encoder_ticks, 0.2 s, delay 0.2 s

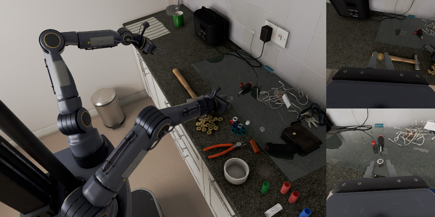R joints -27 77 -9 56 49 -14 127, 768 112 32, 85 28 -44, 31 -95 0, 32. L joints 65 19 52 92 147 -25 -3, 572 450 207, 74 6 -67, 9 -100 0, 19. Torso joints 527. Camera 307 -559 844, 13 68 -72, 92 -35 -17
1739,2919,1947,2686,2603,1889,3489,32,2787,2260,2634,3095,3716,1762,2019,19,527

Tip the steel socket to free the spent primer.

1629,2867,1760,2768,2837,2004,3415,32,2786,2261,2634,3094,3716,1762,2019,0,527
